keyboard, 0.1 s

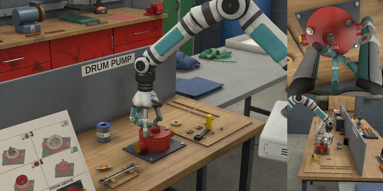R 4 695 1508, 0 100 -8, -95 3 33, 9, tips 0 -12 133, 97 -31 142, 8 10 133, -7 10 133, -97 -32 141. Base. Camera 1613, 0 35 94, 100 1 0

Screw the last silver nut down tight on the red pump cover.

> d1 q9 z2
